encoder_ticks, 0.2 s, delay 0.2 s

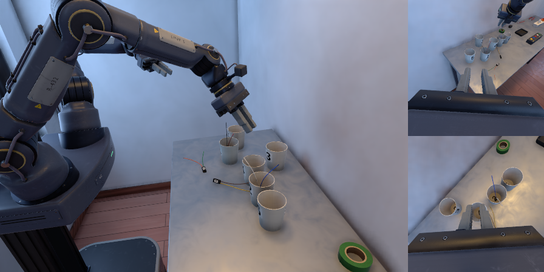R joints -18 49 5 76 -63 57 -82, 645 -111 205, 48 -31 -82, -66 -74 -11, 14. L joints 117 46 108 119 -13 39 120, 405 307 296, 66 -59 -47, -67 -75 1, 22. Torso joints 535. Camera 484 -724 511, 4 89 -46, 99 -10 -9
1839,2606,2101,2912,1326,2692,1110,14,3379,2569,3281,3407,1901,2486,3410,22,535

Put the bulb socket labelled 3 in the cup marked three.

1923,2543,2145,3086,1360,2601,996,14,3377,2569,3279,3406,1901,2486,3410,22,535
